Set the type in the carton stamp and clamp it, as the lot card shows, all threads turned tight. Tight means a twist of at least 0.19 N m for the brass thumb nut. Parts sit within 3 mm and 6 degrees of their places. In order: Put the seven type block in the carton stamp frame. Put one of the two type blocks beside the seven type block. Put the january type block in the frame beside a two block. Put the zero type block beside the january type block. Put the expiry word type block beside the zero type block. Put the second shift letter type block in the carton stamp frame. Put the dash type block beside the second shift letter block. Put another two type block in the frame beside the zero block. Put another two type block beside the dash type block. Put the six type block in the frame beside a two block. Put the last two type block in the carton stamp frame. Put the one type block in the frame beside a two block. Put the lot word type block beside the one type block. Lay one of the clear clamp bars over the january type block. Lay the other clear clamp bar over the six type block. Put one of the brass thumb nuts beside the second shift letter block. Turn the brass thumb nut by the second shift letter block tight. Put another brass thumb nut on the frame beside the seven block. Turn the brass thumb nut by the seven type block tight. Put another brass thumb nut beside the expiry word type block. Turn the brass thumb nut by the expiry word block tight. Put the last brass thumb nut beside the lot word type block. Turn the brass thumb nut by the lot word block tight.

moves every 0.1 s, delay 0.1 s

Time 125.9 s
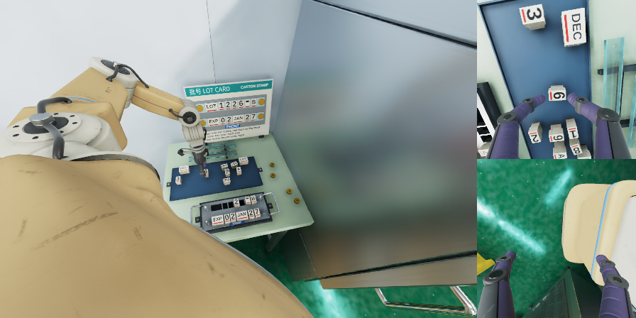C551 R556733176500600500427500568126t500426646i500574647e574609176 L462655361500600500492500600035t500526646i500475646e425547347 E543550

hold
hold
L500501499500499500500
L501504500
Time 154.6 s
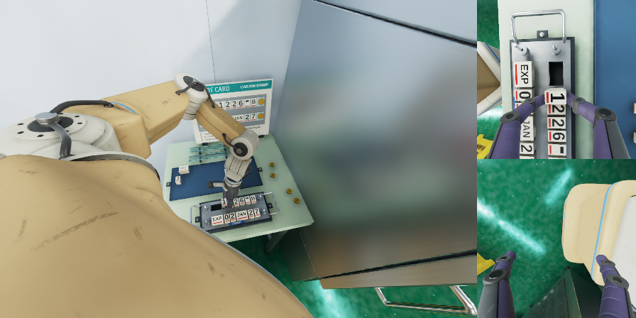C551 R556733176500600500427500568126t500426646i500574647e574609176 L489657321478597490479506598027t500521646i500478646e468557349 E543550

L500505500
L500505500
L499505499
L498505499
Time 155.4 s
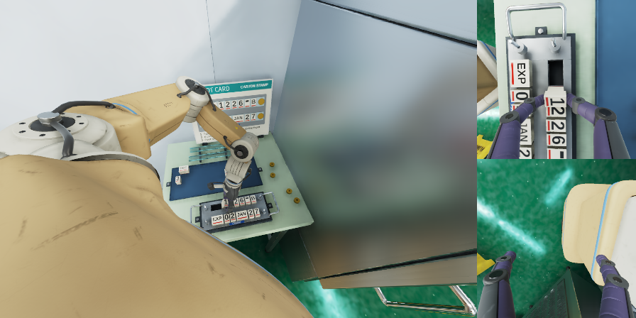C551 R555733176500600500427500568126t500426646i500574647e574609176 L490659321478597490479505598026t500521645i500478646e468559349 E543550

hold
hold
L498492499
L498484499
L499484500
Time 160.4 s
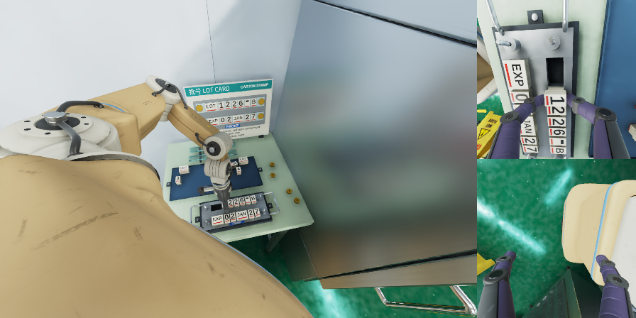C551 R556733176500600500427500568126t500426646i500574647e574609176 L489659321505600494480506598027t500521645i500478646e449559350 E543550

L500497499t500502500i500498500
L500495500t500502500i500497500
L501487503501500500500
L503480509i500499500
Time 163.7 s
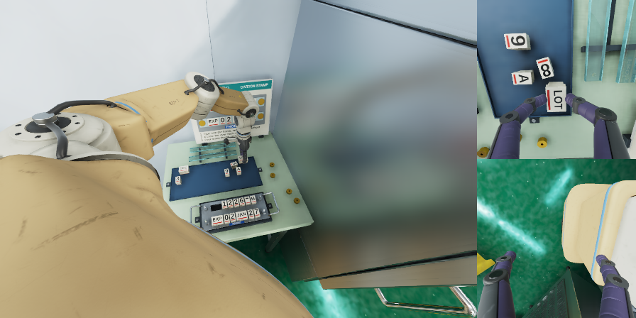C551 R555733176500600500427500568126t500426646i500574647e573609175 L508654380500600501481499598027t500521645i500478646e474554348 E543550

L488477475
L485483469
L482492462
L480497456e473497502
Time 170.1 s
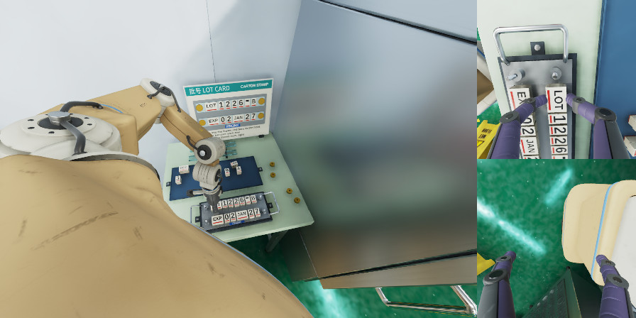C551 R556732176500600500427500568126t500426646i500574647e575608175 L479659319500600499481501598029t500523646i500478646e445560350 E543550

Lt500503500i500498500
L499492501t500501500i500499500
L498482505
L497481517t500499500
L495490533t500500499
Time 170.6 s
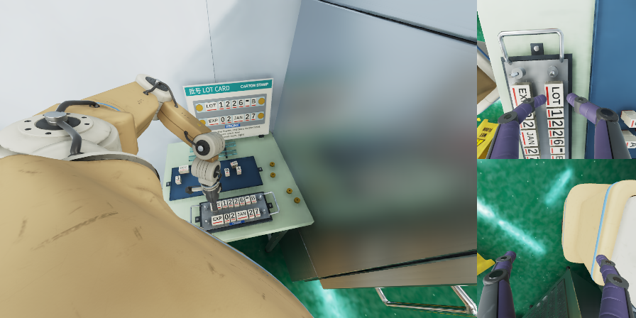C551 R556732176500600500427500568126t500426646i500574647e575608175 L479654321500600500481500598032t500525646i500476646e443558350 E543550

L493498544t500501500
L492502549t500501500i500499501
L492502551
L492501550
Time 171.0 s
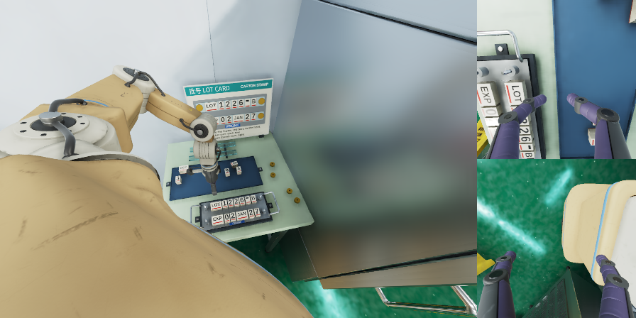C551 R556732176500600500427500568126t500426646i500574647e575608175 L476654343500600499481501598033t500525646i500476647e433552349 E543550

L492501549501499499500e497494500
L492502551e504495502
L492502551
L492501550
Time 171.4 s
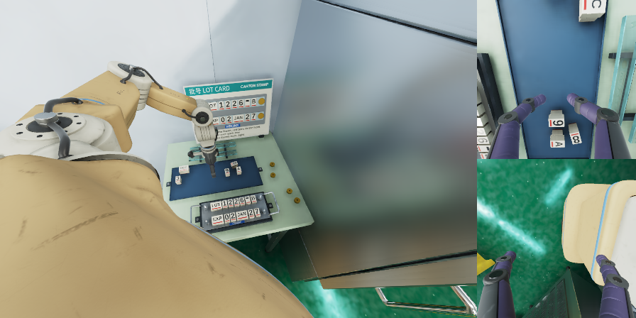C551 R556732176500600500427500568126t500426646i500574647e575608175 L472655366501600499481501598034t500525646i500475647e434550350 E543550

L492501551
L492501549
L493502541
L495503530
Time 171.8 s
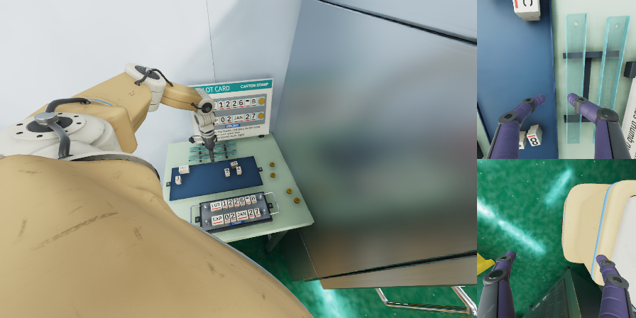C551 R556732176500600500427500568126t500426646i500574647e575608175 L469656385501600499481502598034t500525646i500475647e441552351 E543550

L497502518
L499500507
L500499500
hold
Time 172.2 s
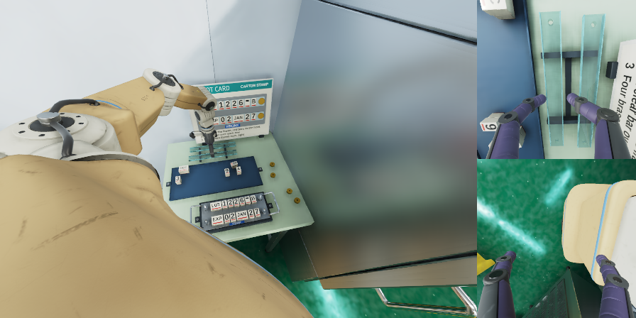C551 R556732176500600500427500568126t500426646i500574647e575608175 L468658392501600499481501598034t500525646i500475647e449555351 E543550

hold
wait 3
L501498498
hold
hold
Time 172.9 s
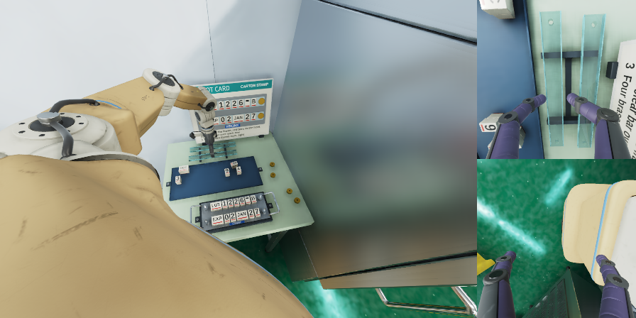C551 R556732176500600500427500568126t500426646i500574647e575608175 L468658392501600500481501598034t500525646i500475647e449555351 E543550

hold
L500501497
L501505495
L501507496
L500507497501500501500t500495500i500505500
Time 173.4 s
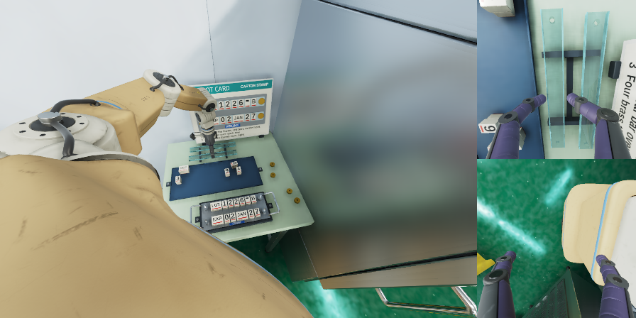C551 R556732176500600500427500568126t500426646i500574647e575608175 L469660391501600500481501598034t500525646i500475647e450557351 E543550

L500504498
L500501498500500500500t500495500i500505500
Lt500496499i500507498
Lt500487495i500521492
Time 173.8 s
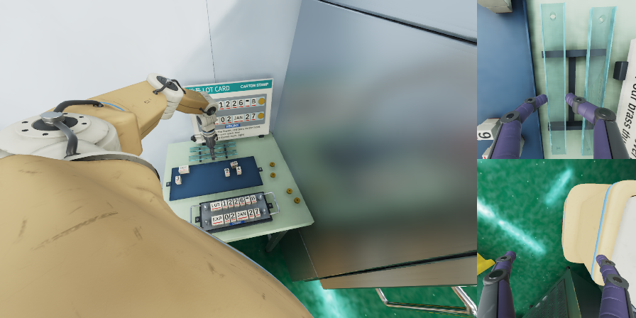C551 R556732176500600500427500568126t500426646i500574647e575608175 L469662391500600500481500598027t500522646i500478647e450558351 E543550

Lt500478490i500533484
L500496499t500477490i500533484
L500485499t500477490i500533484
L500474498
L501469494
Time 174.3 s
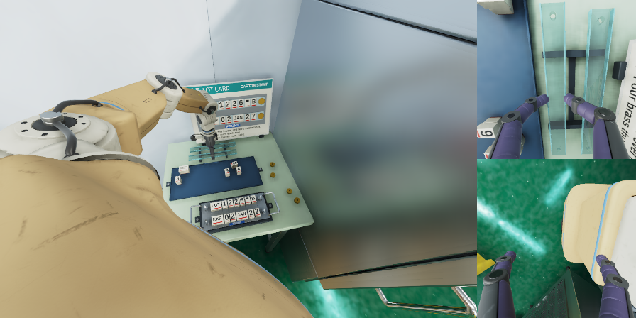C551 R556732176500600500427500568126t500426646i500574647e575608175 L469658391500600500481500598024t500520645i500480646e447554351 E543550

L503471489
L507480480
L511489469
L515494460
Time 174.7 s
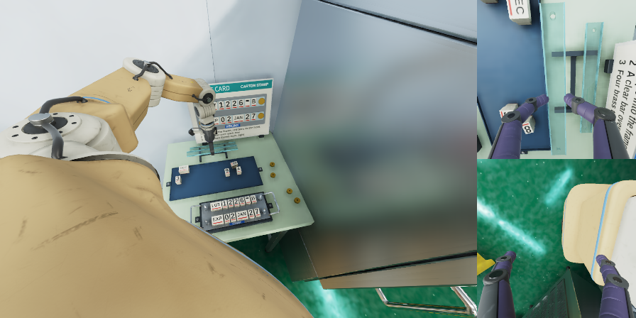C551 R556732176500600500427500568126t500426646i500574647e575608175 L470649386500600500481500598024t500520645i500480646e441548351 E543550

L517497453e492496499
L518499451
L519499450
L518498451
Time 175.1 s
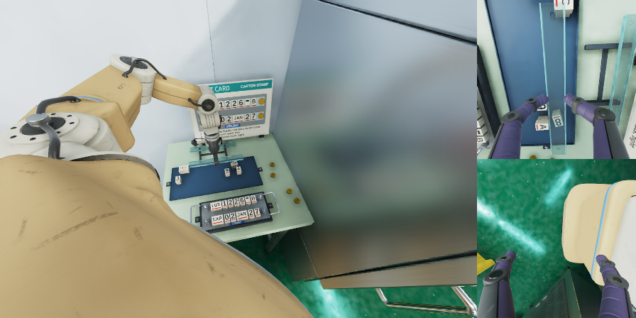C551 R556732176500600500427500568126t500426646i500574647e575608175 L477648368500600501480499598024t500520645i500480646e437547351 E543550

L518498450
L518499451
L518499451
L518499450e529507502
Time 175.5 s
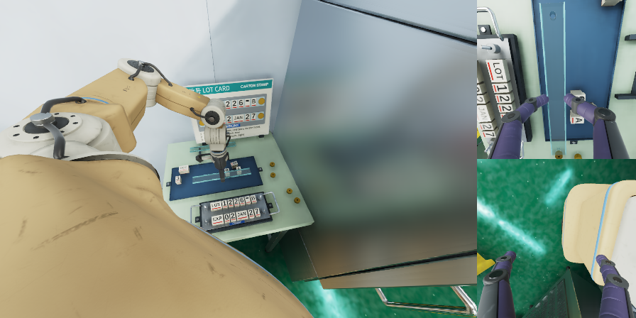C551 R556732176500600500427500568126t500426646i500574647e575608175 L485648347500600501480499598024t500520645i500480646e441549351 E543550

L518498452e534507501
L518498450e539510499
L517499452t500479491i500532485e542512496
L515499457e544508493
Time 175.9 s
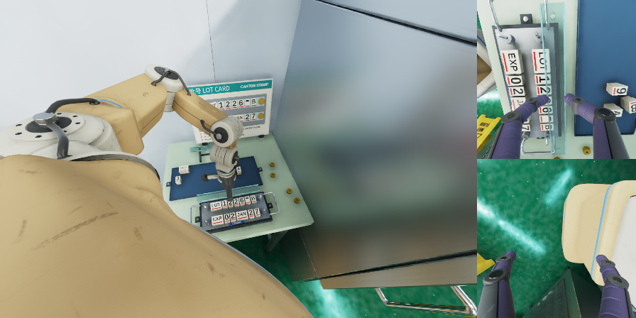C551 R556732176500600500427500568126t500426646i500574647e575608175 L494648323500600500481500598024t500520645i500480646e460555351 E543550

L514499462e544502492
L509501474e532501492
L505503483
L502502492
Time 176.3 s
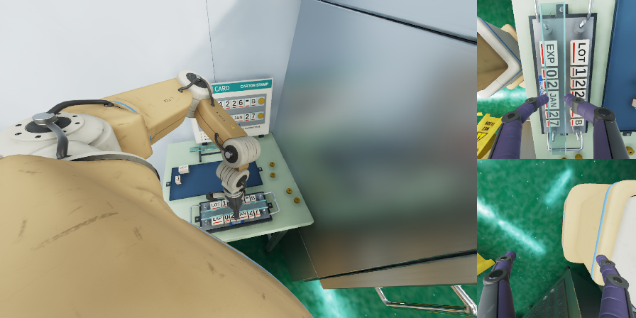C551 R555732176500600500427500568126t500426646i500574647e575608175 L499648310500600501481499598024t500520645i500480646e472555349 E543550

L500501497
hold
L499499500
hold
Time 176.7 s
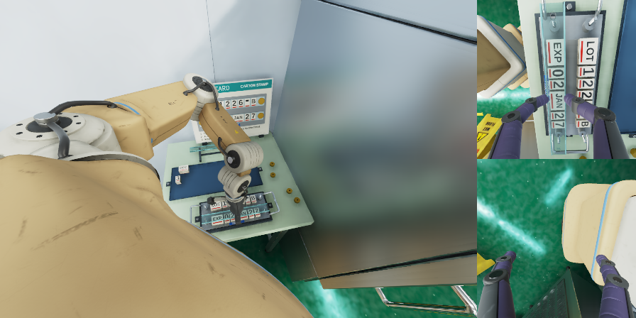C551 R556732176500600500427500568126t500426646i500574647e575608175 L500649308500600500480500598024t500520645i500480646e475557348 E543550

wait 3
L499499500
hold
L499499500
hold
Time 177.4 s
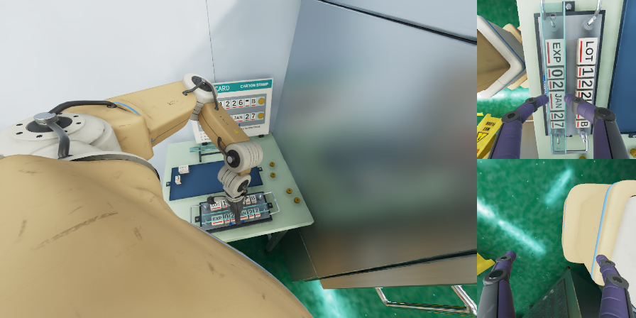C551 R555732176500600500427500568126t500426646i500574647e575608175 L500649308500600500481500598024t500520645i500480646e474556348 E543550

hold
L499500499501500500500
L499501499502500500500
L499500499502500500500
hold
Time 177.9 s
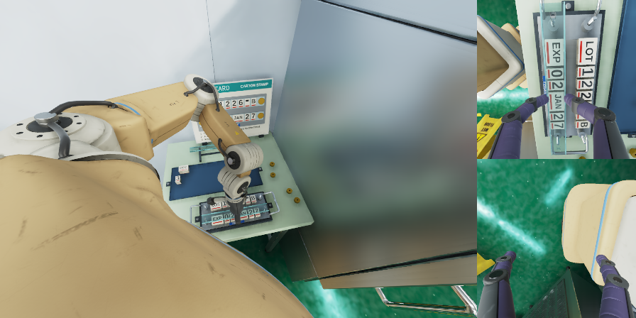C551 R556732176500600500427500568126t500426646i500574647e575608175 L500650308500600502480498598024t500520645i500480646e475557348 E543550

L499499499
hold
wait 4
L500499500499500500500
L500500500
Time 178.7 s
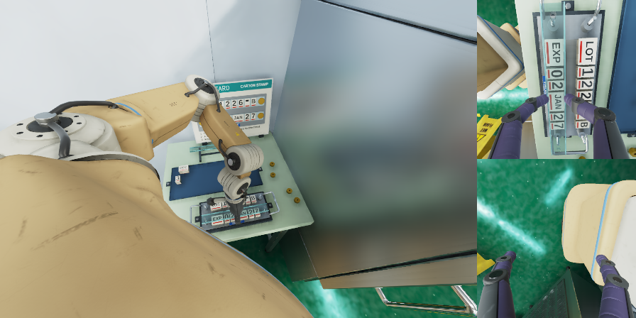C551 R555732176500600500427500568126t500426646i500574647e575608175 L500650308500600502480498598024t500520645i500480646e475557347 E543550

L499502499499500500500
L499503499
L499503499
L499503500
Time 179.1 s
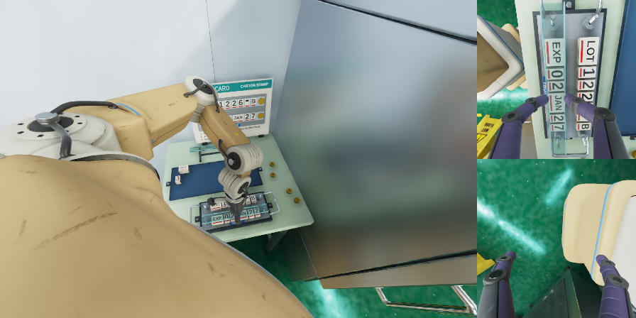C551 R556732176500600500427500568126t500426646i500574647e575608175 L500651308500600501481499598024t500520645i500480646e474558347 E543550

L499504500
L499505499
L499504499
L499504500
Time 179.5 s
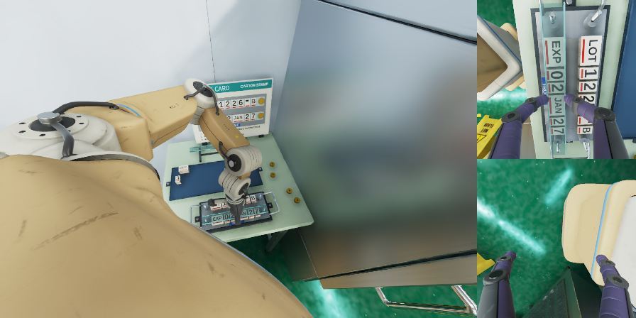C551 R556732176500600500427500568126t500426646i500574647e575608175 L500654308500600500481499598024t500520645i500480646e474560347 E543550

L499504500
L500502499
L500502498500500499500
hold
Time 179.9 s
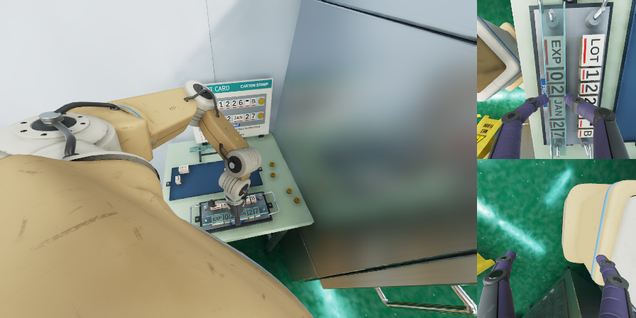C551 R556732176500600500427500568126t500426646i500574647e575608175 L500655308500600501481499598024t500520645i500480646e474561347 E543550

L499500500t500478491i500533484
hold
hold
hold
hold
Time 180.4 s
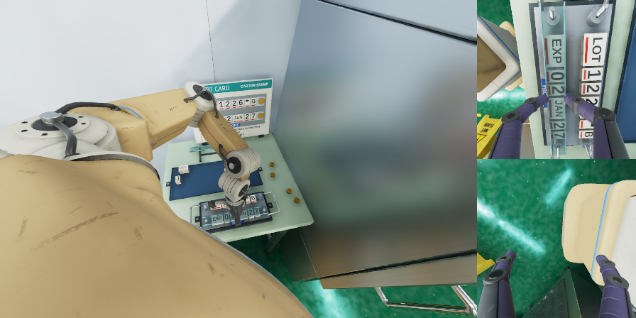C551 R556732176500600500427500568126t500426646i500574647e575608175 L500656308500600500481500598024t500520645i500480646e473561347 E543550

Lt500489496i500518494
Lt500501500i500501500
L499498500t500502500i500498500
L499498500t500503500i500497500
L499497499
L499495499
L499489499i500499500
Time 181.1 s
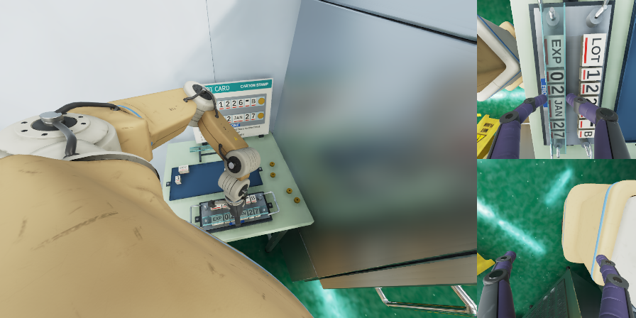C551 R556732176500600500427500568126t500426646i500574647e575608175 L500655308500600500480500598030t500524646i500477647e473561347 E543550

L500482500i500499500
L500480500t500501500i500499500
L499482499
L499489499
